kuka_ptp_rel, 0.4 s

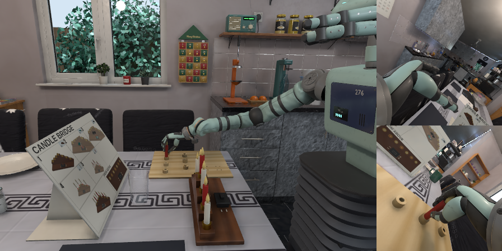R joints 40 44 -27 67 25 -35 52, 686 -382 58, 41 -5 -91, 90 -12 42, 11, tips 13 27 104, 20 50 106, 6 52 105. L joints 14 77 34 138 69 -85 156, 457 356 504, 85 -51 -15, -52 -85 -4, 81, tips 13 10 103, 18 -89 104, 3 -89 105. Torso joints 233. Base. Camera 637 672 464, -5 -96 -26, -100 5 2

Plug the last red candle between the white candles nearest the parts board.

R: PTP_REL {A1 0.27, A2 1.22, A3 0.31, A4 2.21, A5 2.07, A6 -2.38, A7 0.08}
R: GRIP(0.0)
R: SET_index({index_x -0.1, index_y -1.0, index_z -0.8})
R: SET_middle({middle_x -0.9, middle_y -1.1, middle_z -0.7})
